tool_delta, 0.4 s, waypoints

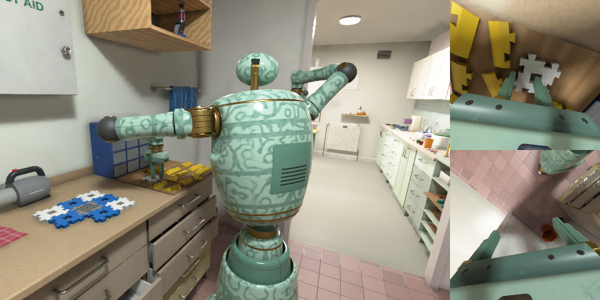R 409 117 1390, 0 100 0, -86 0 -51, 110. L -318 407 1100, 0 100 0, -93 0 36, 38. Base. Camera 445, 1 24 97, 100 -4 0

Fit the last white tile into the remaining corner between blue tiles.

R500500500 L500500515500500500500 B500500500
